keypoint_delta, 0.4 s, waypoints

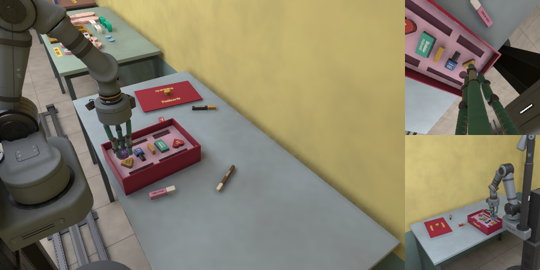R -265 637 706, 1 100 -2, 35 -2 -93, 28. Base. Camera 755, 0 63 78, 100 0 0

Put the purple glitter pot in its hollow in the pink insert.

R477530538498499498499500510 B500500500
